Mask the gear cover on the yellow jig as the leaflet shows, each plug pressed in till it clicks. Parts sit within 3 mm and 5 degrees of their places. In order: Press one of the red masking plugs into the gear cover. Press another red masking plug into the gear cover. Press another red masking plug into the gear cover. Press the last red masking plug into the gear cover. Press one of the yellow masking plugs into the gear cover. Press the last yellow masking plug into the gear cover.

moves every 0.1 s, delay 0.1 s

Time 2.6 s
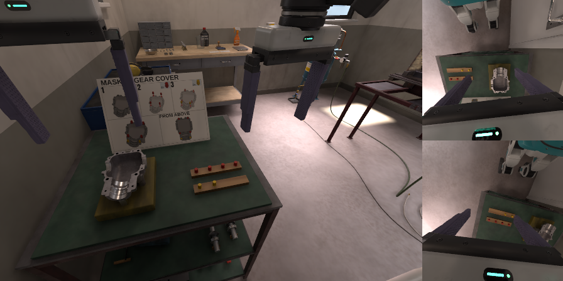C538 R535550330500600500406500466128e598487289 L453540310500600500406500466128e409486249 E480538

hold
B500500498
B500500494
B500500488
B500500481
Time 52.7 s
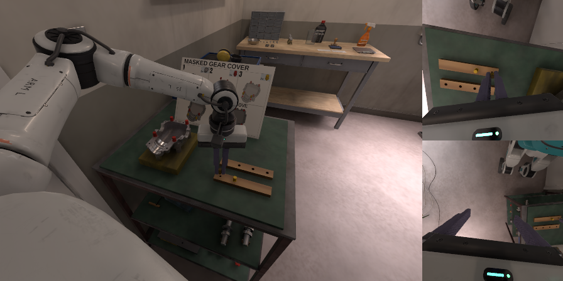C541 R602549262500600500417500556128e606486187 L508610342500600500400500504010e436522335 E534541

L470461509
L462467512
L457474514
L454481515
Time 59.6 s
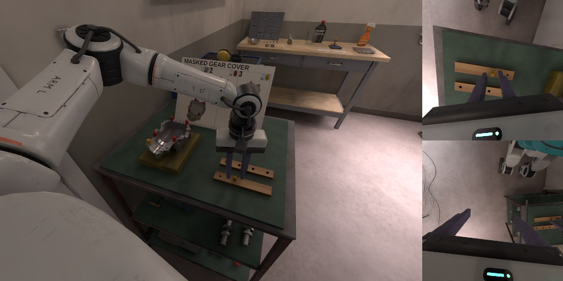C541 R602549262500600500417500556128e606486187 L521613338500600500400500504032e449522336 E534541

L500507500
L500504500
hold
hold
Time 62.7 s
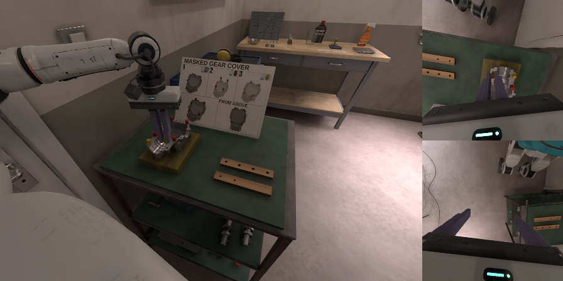C541 R602549262500600500417500556128e606486187 L464591356500600500400500504010e399527319 E534541

hold
hold
L500504500
L500508501
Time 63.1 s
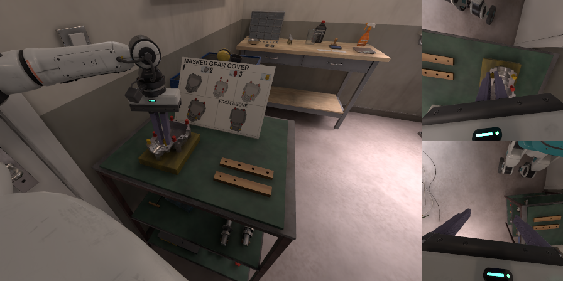C541 R602549262500600500417500556128e606486187 L464592356500600500400500504010e399527319 E534541

L500509501
L500508500
L500508500
L500511500
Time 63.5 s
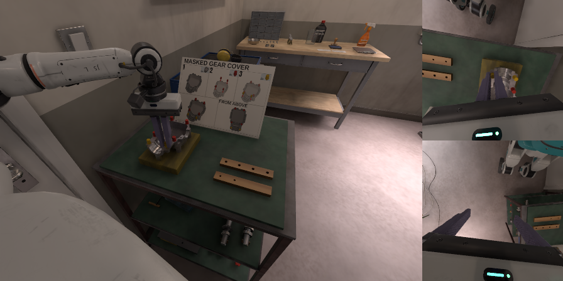C541 R602549262500600500417500556128e606486187 L464595357500600500400500504010e399528319 E534541

L500513500
L500513500
L500508500
L500504500
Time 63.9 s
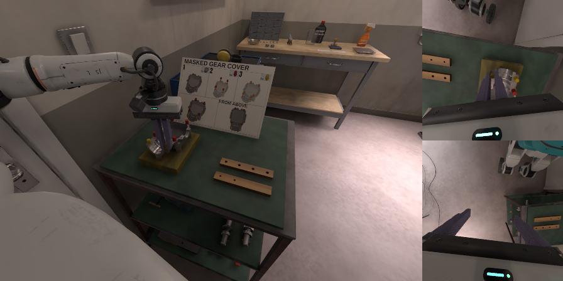C541 R602549262500600500417500556128e606486187 L464597357500600501400500504010e399529320 E534541

L500501500
L500499500
hold
hold
hold
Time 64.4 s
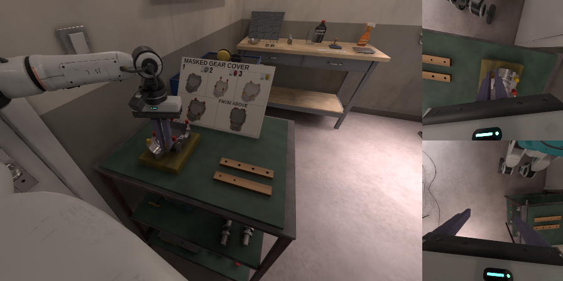C541 R602549262500600500417500556128e606486187 L464597357500600500400500504010e398529319 E534541

L500499500500500500522
hold
hold
hold
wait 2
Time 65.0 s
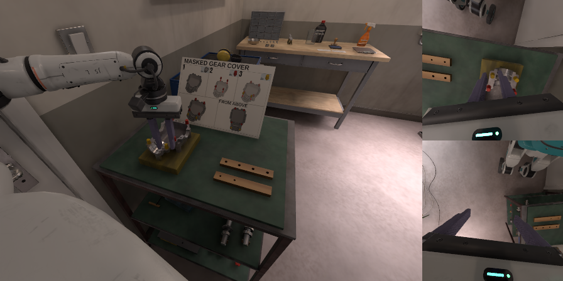C541 R602549262500600500417500556128e606486187 L464597357500600500400500504032e398529319 E534541

L500498500
L500491500
L501482499500500500540e502491500
L507470495500500500540
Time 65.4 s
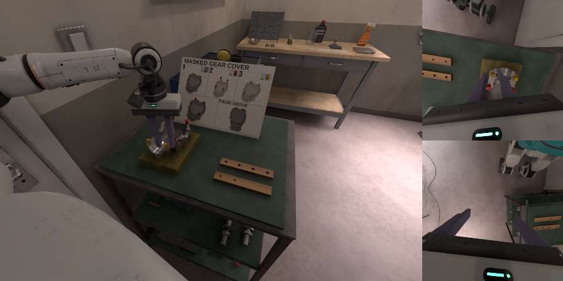C541 R602549262500600500417500556128e606486187 L464594357500600500400500504032e398528319 E534541

L515462490500500500540
L526464482500500500540
L534470477500500500540
L539475474500500501528
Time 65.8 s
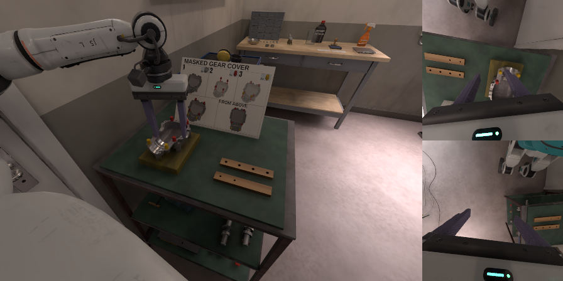C541 R602549262500600500417500556128e606486187 L472579351500600501400500504072e402522321 E534541

L541480472e530476511
L541484472e530475508
L539487474499500499500
L531491480
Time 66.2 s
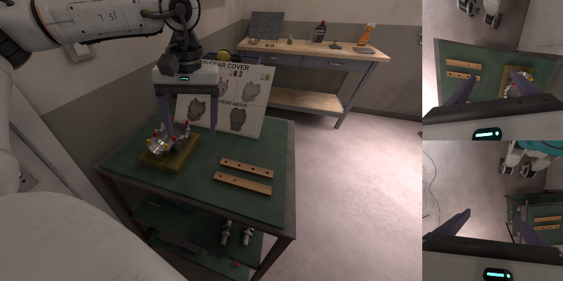C541 R602549262500600500417500556128e606486187 L490570339499600501400499504100e415511325 E534541

L520495486
L510498493
hold
hold
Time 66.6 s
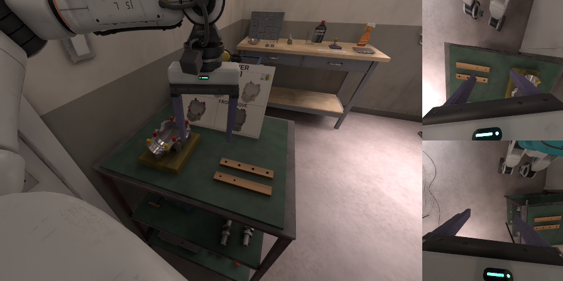C541 R602549262500600500417500556128e606486187 L498568333500600500400500504100e423507327 E534541

hold
hold
hold
hold
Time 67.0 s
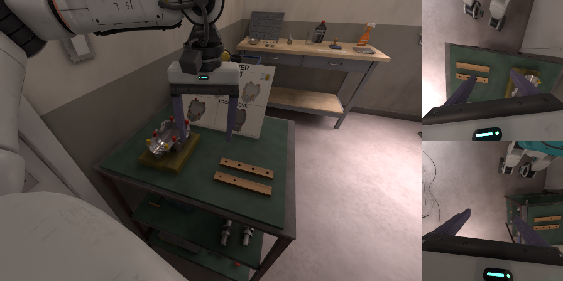C541 R602549262500600500417500556128e606486187 L498568333500600500400500504100e423507327 E534541

hold
hold
hold
hold
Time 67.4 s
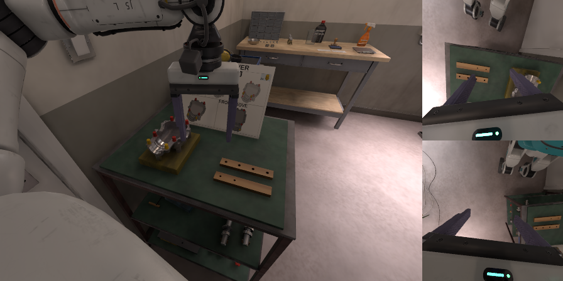C541 R602549262500600500417500556128e606486187 L498568333500600500400500504100e423507327 E534541

done
